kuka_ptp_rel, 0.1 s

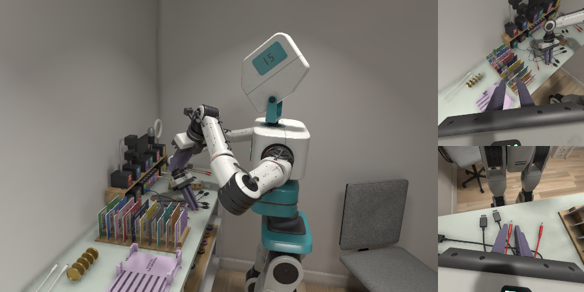R joints 72 29 -96 66 112 -89 -124, 410 -151 17, -53 22 -82, 38 93 1, 20. L joints 97 72 -59 130 101 -85 27, 408 212 370, 47 -33 -82, -57 -82 0, 30. Torso joints 394. Base. Camera 128 1218 767, 12 -95 -29, -99 -14 5

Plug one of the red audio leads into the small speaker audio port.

; hold
